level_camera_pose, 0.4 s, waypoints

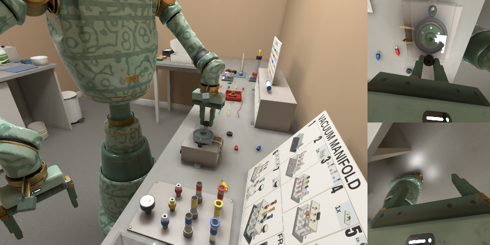R -325 445 320, 0 100 0, -71 0 -70, 110. L 94 365 670, 1 100 1, -89 0 45, 25. Base. Camera 1282, 1 48 88, 100 -2 0
R419611330500600500429500430110 L524591417501600501411500545025 B500500500

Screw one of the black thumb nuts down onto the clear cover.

L523591417500600500486500599019
